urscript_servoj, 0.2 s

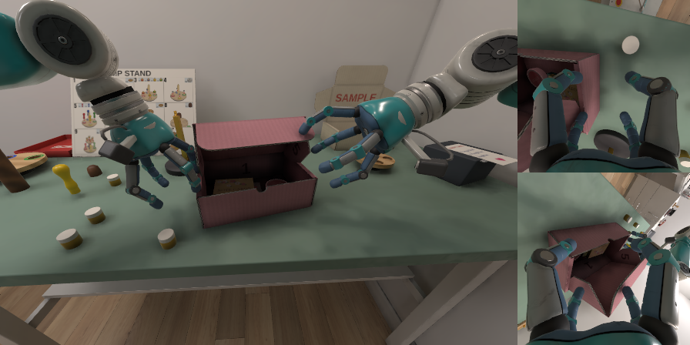R joints 42 59 -47 112 103 -47 -30, 428 -126 980, 11 81 -57, 27 53 80, 95, tips 0 -56 123, 56 0 123, 0 52 123, -55 0 123. L joints 55 45 -54 107 74 -80 35, 438 130 925, 7 -29 -95, -85 48 -21, 79, tips 0 47 123, 46 0 123, 0 -46 123, -46 0 123. Torso joints 484. Base. Head -3 30. Camera 165 -5 1103, 87 -5 -50, -5 -100 0
servoj([0.7255, 1.0289, -0.8128, 1.9510, 1.7933, -0.8137, -0.5310]) # right
rq_move(63) # right
set_thumb([0.000, -0.056, 0.123]) # right
set_index([0.056, 0.000, 0.123]) # right
set_middle([0.000, 0.052, 0.123]) # right
set_ring([-0.055, 0.000, 0.123]) # right
servoj([0.9590, 0.7856, -0.9445, 1.8732, 1.2878, -1.4045, 0.6116]) # left
rq_move(94) # left
set_thumb([0.000, 0.047, 0.123]) # left
set_index([0.046, 0.000, 0.123]) # left
set_middle([0.000, -0.046, 0.123]) # left
set_ring([-0.046, 0.000, 0.123]) # left
set_torso([0.484])
set_base([0.000, 0.000, 0.0000])
set_head([-0.0535, 0.5240])

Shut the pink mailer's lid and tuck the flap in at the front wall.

servoj([0.7731, 1.0624, -0.8119, 1.9632, 1.8391, -0.8246, -0.5106]) # right
rq_move(57) # right
set_middle([0.000, 0.056, 0.123]) # right
set_ring([-0.056, 0.000, 0.123]) # right
servoj([0.9600, 0.7665, -0.9770, 1.8498, 1.2635, -1.4189, 0.6124]) # left
rq_move(91) # left
set_index([0.036, 0.000, 0.124]) # left
set_middle([0.000, -0.048, 0.124]) # left
set_ring([-0.047, 0.000, 0.123]) # left
set_base([0.000, 0.000, 0.0004])
